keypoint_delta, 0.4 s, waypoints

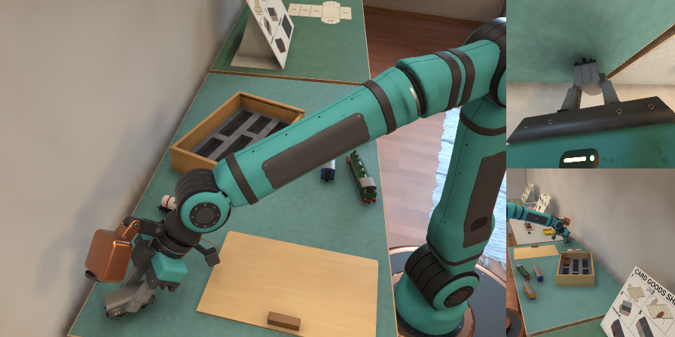R -206 647 441, -58 77 -28, 44 0 -90, 33. Camera 684, 1 63 78, 100 -1 0

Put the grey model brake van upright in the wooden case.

R510418514502500507486500522
